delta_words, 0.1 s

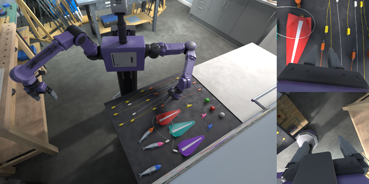R -557 661 437, 0 100 0, -100 0 -6, 94. L 228 882 548, -53 81 -25, -43 0 90, 34. Base. Camera 934, 0 81 59, 100 -1 0

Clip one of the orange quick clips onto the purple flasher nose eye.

R right 0 L left 8 down 4 near 3 tipaway 0 close 11 B500500500
